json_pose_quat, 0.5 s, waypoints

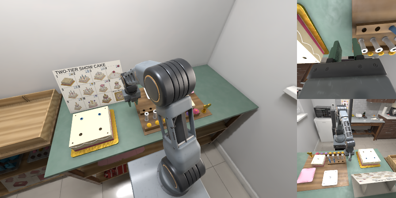R 479 87 131, -1 1 -100, 8 -100 -1, 32. Base. Camera 14 142 682, 63 -21 -75, -32 -95 0
{"arm": {"position": [0.479, 0.087, 0.131], "rotation": [0.006, -0.999, -0.039, 0.004], "gripper": 0.032}, "base": [0.000, 0.000, 0.000]}

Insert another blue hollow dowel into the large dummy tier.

{"arm": {"position": [0.468, -0.078, 0.121], "rotation": [0.002, -1.000, 0.006, 0.006]}}
